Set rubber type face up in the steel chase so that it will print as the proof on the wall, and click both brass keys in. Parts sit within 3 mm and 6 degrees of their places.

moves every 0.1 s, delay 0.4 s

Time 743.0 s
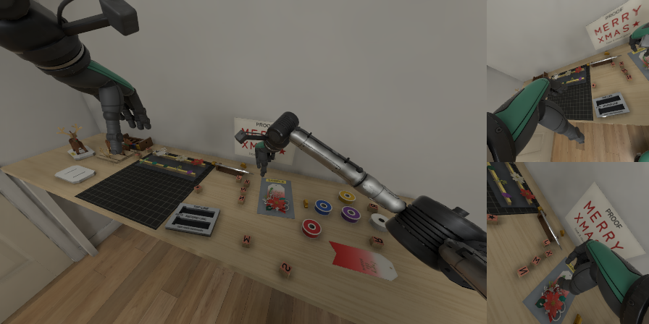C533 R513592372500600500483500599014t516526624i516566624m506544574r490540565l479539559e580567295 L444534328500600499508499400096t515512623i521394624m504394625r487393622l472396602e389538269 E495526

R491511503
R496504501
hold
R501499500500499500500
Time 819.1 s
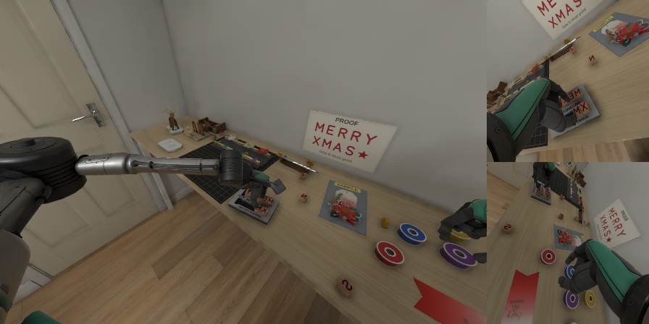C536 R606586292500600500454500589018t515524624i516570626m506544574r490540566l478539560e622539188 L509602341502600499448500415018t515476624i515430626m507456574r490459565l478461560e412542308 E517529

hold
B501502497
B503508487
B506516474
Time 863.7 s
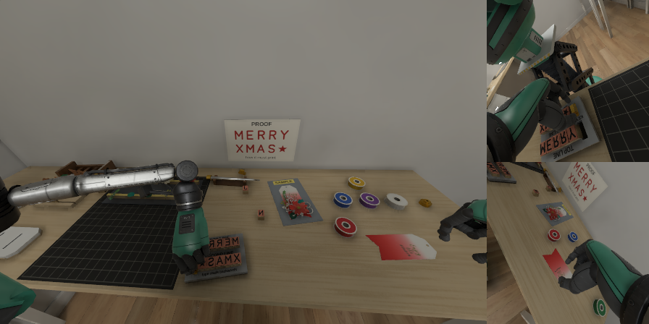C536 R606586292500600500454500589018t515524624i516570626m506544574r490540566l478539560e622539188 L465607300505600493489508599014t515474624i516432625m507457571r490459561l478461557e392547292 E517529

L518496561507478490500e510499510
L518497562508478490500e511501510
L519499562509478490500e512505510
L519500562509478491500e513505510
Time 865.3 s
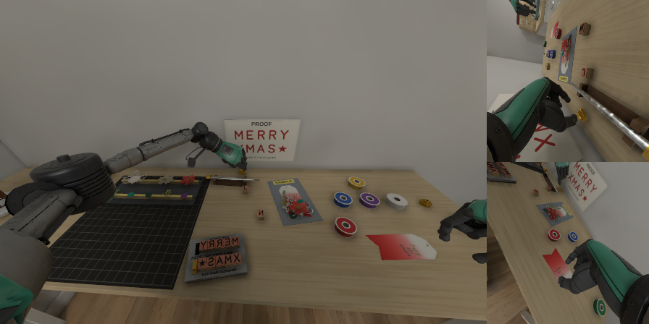C536 R606586292500600500454500589018t515524624i516570626m506544574r490540566l478539560e622539188 L494604391527584546413501549017t515476624i516431625m506457574r490460566l479461560e424553312 E517529

hold
hold
L499504502501497501500
L499509503501495501500
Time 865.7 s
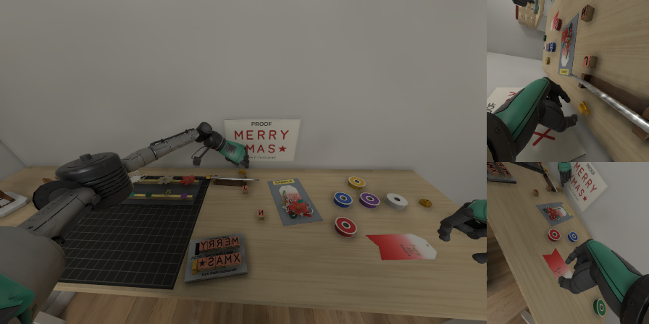C536 R606586292500600500454500589018t515524624i516570626m506544574r490540566l478539560e622539188 L495605395527584547412501548017t515476624i515431625m506457574r490460566l479461560e427553313 E517529

L499514502500496500500
L500515501t500498500i500502500
L500513500t500496500i500504500
L500509500t500496500i500504500
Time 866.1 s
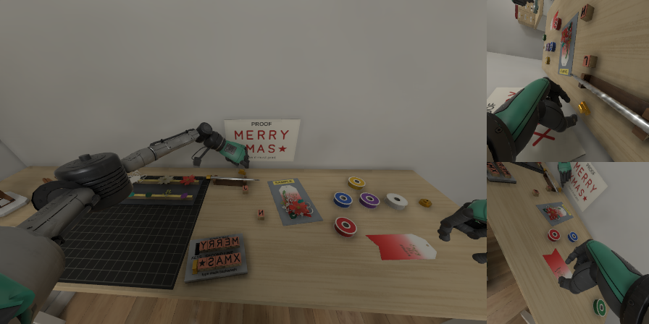C536 R606586292500600500454500589018t515524624i516570626m506544574r490540566l478539560e622539188 L495605395526584548412500547017t515476624i515431625m506457574r490460566l479461560e426553313 E517529

L500504500t500496500i500505500
L500502500t499496500i500505500
Li500505500
Lt500496500i501505500
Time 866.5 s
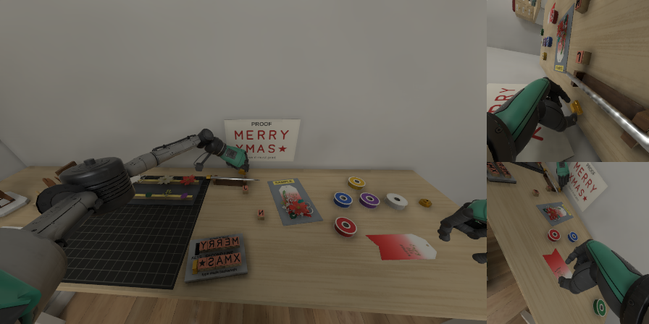C536 R606586292500600500454500589018t515524624i516570626m506544574r490540566l478539560e622539188 L494611396524584549410500544015t515474624i515432625m506457574r490460566l479461560e427556312 E517529

Lt500499499i500502499
Lt501494498i501506498m500500499r500500499l500499499
L500499500t501490497i501510497m500500497r500500497l501500497
L500494500t501489497i501510497
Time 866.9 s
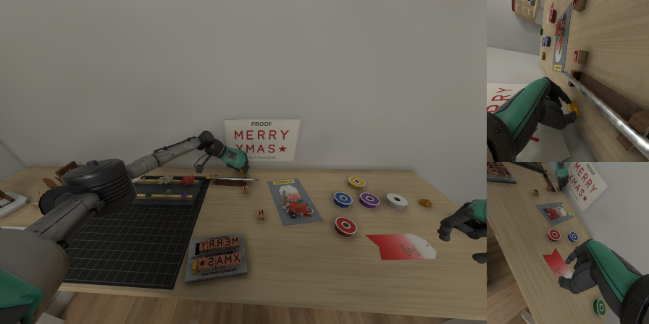C536 R606586292500600500454500589018t515524624i516570626m506544574r490540566l478539560e622539188 L494613396524584549410500544008t515470624i515437626m506457574r490460566l479461560e428557312 E517529

L499488498i501511497m500500497r500500497l501500497
L497482492500501500500t501489497m500500497r500500497l501500497
L493479483500504499500m500500497e476489494
L487479469501510498500m500500497r500500497l500500498e465490488
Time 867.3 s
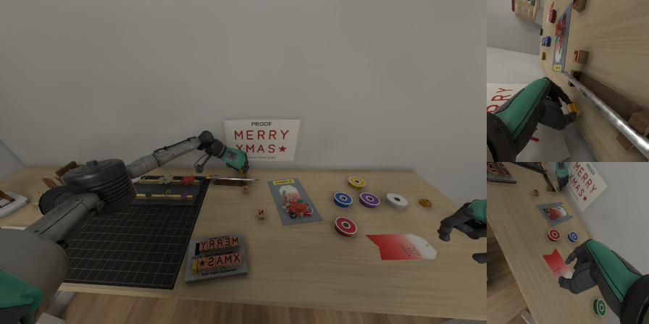C536 R606586292500600500454500589018t515524624i516570626m506544574r490540566l478539560e622539188 L494613396524584549410500544007t515469624i516438625m506457573r490460564l479461559e428557312 E517529

L481481457500516496500e459494482
L477486448499520495500m500500497r499499497l500500498e458498477
L475490444499522494500e461499476
L475492442499524494500m500500497l500499498e466498476
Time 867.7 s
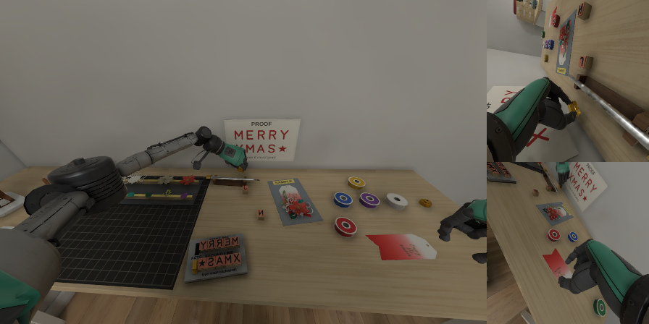C536 R606586292500600500454500589018t515524624i516570626m506544574r490540566l478539560e622539188 L493606392525584549411500546006t515469624i515439625m506456569r491460561l480461555e422554311 E517529

L475495441498525494500e471498477
L476497442497524495500m500499497r500499499l500499499e475498478
L475499442497524495500e477497478
L475501442497523495500e479496478
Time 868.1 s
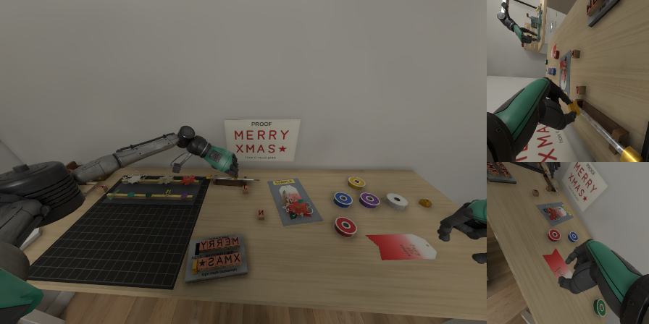C536 R606586292500600500454500589018t515524624i516570626m506544574r490540566l478539560e622539188 L485600372542581541426504567006t515469624i515439625m506456566r490460558l479461553e405552303 E517529

L476503442496522495500r500498499l500499499e481495478
L477505442496521496500e483494479
L477507444496519496500
L480508451497515497500
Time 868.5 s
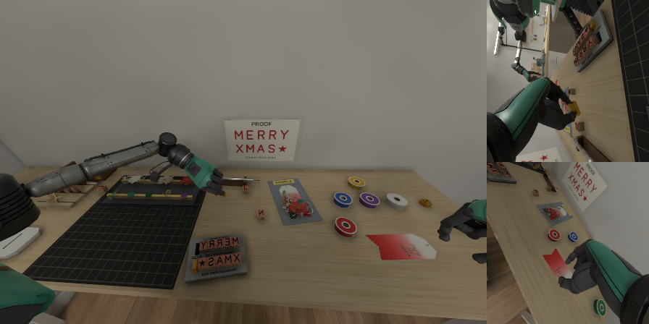C536 R606586292500600500454500589018t515524624i516570626m506544574r490540566l478539560e622539188 L476598348558578523452510587007t515469624i515439625m506455563r490459557l478460552e393551293 E517529

L483509460498510498500
L488509471499506499500
L492508481
L497505490499501500500
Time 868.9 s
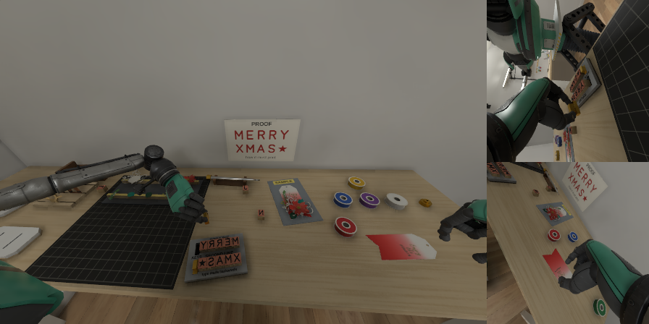C536 R606586292500600500454500589018t515524624i516570626m506544574r490540566l478539560e622539188 L466600324567575503479515597007t515469624i515439625m506455563r490457556l478459551e385548283 E517529

hold
hold
hold
hold
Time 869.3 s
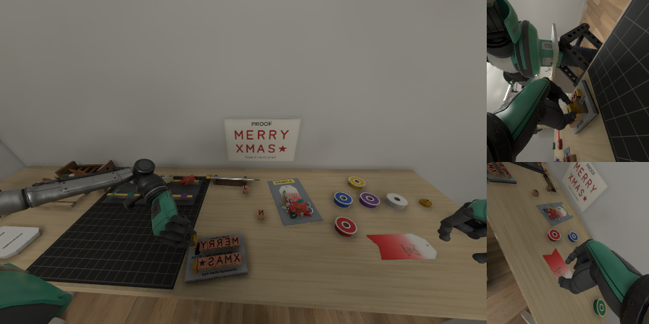C536 R606586292500600500454500589018t515524624i516570626m506544574r490540566l478539560e622539188 L461604311568573495489517598007t515469624i515439625m506455563r490457556l478459551e381546277 E517529

L500501500499498500500
L500504501499497499500
L501507501
L502509500
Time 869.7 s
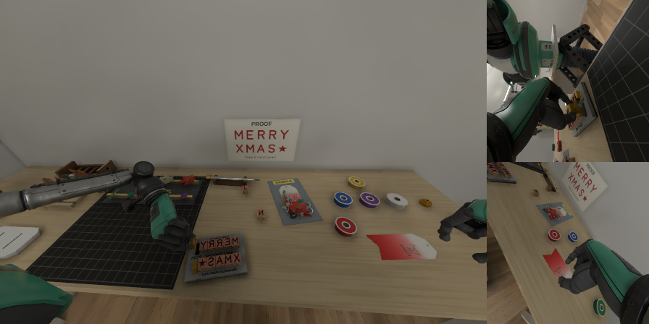C536 R606586292500600500454500589018t515524624i516570626m506544574r490540566l478539560e622539188 L461604310568573495489517598007t515469624i515439625m506455563r490457556l478459551e381545276 E517529

L502508500
L501507500
L499504500501500501500
L498502501502500502500
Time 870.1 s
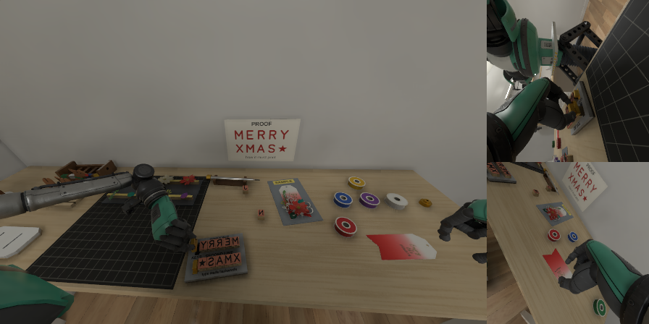C536 R606586292500600500454500589018t515524624i516570626m506544574r490540566l478539560e622539188 L461606310568573496486519597007t515469624i515439625m506455563r490457556l478459551e381546276 E517529

L498501502503500503500
L500501502504500505500
L502500500505501507500
L503500499507501508500t504490498l500499500
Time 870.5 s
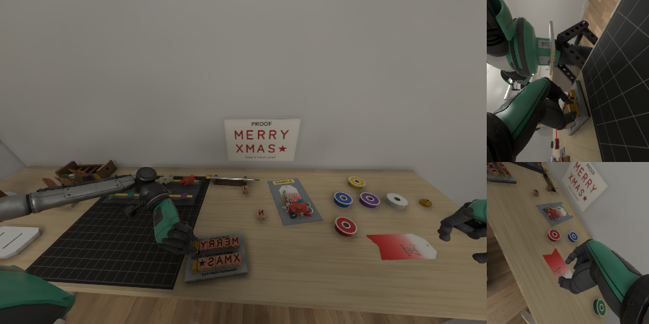C536 R606586292500600500454500589018t515524624i516570626m506544574r490540566l478539560e622539188 L461609310568573496486518597007t514469624i515439625m506455563r490457556l478459551e382547277 E517529

L504501498508501508500
L503501497507500508500
L502503497504500505500
L501504498
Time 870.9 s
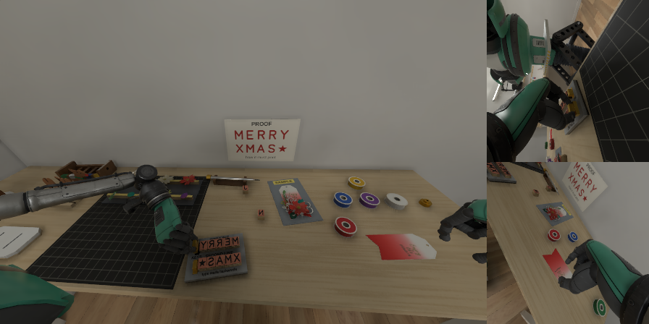C536 R606586292500600500454500589018t515524624i516570626m506544574r490540566l478539560e622539188 L461609311561579502486509599007t514468624i515438625m506455563r490457556l478459551e381546277 E517529

hold
hold
L500498499
L499492499499500500500
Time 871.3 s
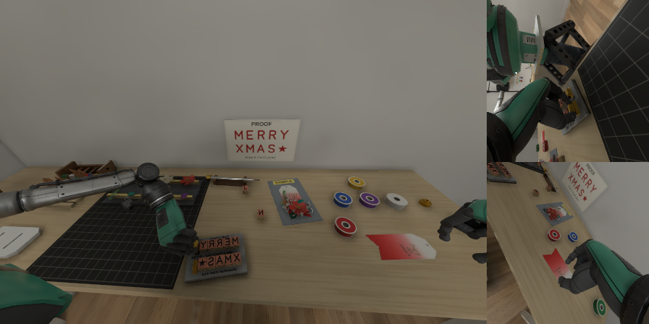C536 R606586292500600500454500589018t515524624i516570626m506544574r490540566l478539560e622539188 L462609310555583507486501599007t515469624i515439625m506455563r490457556l478458551e381545276 E517529

L498488500495499495500
L496486501491499490500
L494489501490499488500
L494493501491499488500t500489497
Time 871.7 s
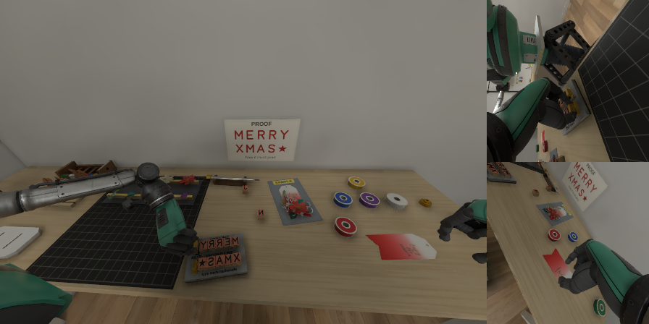C536 R606586292500600500454500589018t515524624i516570626m506544574r490540566l478539560e622539188 L462609310555583507486501599007t516469624i515439625m506455563r490457556l478458551e381545276 E517529

L496497501494499492500
L499499501497500497500
hold
hold
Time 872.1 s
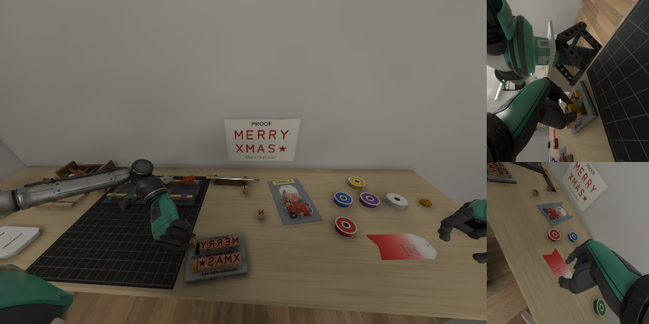C536 R606586292500600500454500589018t515524624i516570626m506544574r490540566l478539560e622539188 L461603310567574498486516598007t517469624i515439625m506455563r490457556l478458551e380544275 E517529

hold
L501504499503501498500
L503508498504502497500
L503510498503502497500
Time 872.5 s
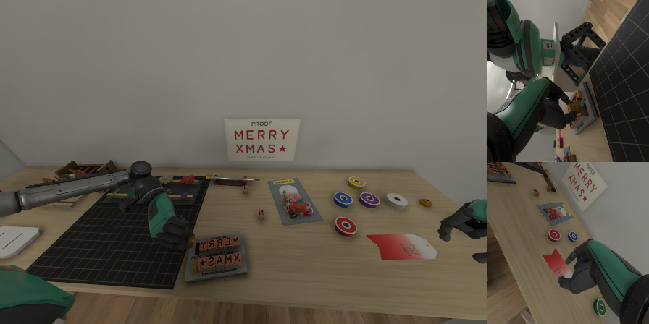C536 R606586292500600500454500589018t515524624i516570626m506544574r490540566l478539560e622539188 L460603310569572496486519597007t516469624i515439625m506455563r490457556l478458551e381545276 E517529

L503510499
L502509500
L501507500
L499504500501500501500t499489497
L498502501502500503500
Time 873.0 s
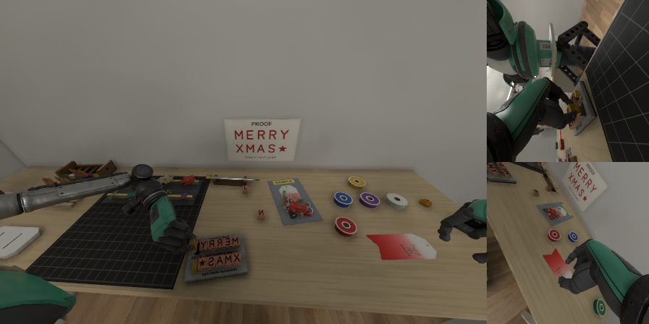C536 R606586292500600500454500589018t515524624i516570626m506544574r490540566l478539560e622539188 L462606310571570497489515598007t516469624i515439625m506455563r490457556l478458551e381546276 E517529

L498501501503500504500
L500500502504501505500
L501500500506501506500
L502500499507501507500
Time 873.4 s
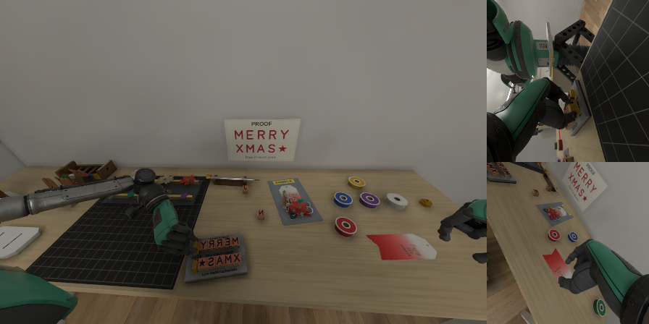C536 R606586292500600500454500589018t515524624i516570626m506544574r490540566l478539560e622539188 L462609310571570497489515598007t516469624i515439625m506455563r490457556l478458551e381547277 E517529

L503500498508500508500
L503501498507500508500
L502501498505500505500
L501502499502500502500
